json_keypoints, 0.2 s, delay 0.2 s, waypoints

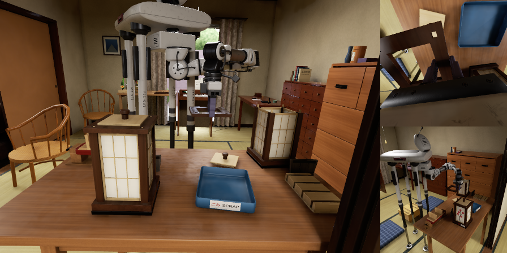R 591 -36 226, 0 0 -100, 90 -44 0, 29. Base. Camera 1209 -497 386, -83 49 -27, 50 86 3
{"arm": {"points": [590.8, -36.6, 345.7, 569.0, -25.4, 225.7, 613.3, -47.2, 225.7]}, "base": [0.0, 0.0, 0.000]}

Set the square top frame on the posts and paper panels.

{"arm": {"points": [622.7, 1.4, 378.3, 614.1, 7.3, 258.4, 631.8, -2.0, 258.3]}, "base": [-0.2, -0.4, 0.000]}
